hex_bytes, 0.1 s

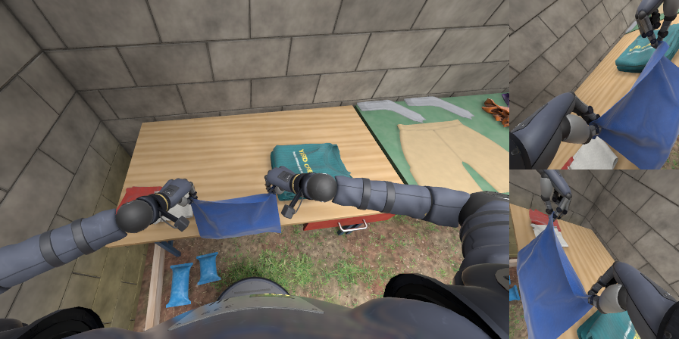R 55 594 327, -15 98 13, -70 -19 68, 0, tips 11 40 125, 17 50 125, 6 45 63, -10 43 56, -22 42 51. L -210 594 295, 7 98 19, -32 20 -93, 0, tips 14 -42 124, 24 -47 125, 6 -48 126, -10 -43 56, -22 -42 51. Base. Head -5 55. Camera 1596, 0 82 57, 100 0 0

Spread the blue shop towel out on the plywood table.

7B08528437F6810824FFF8008008008008008008008008008008008008008008007C97A183F8117FF7E9FFF800800800800800800800800800800800800800800800800800800800800
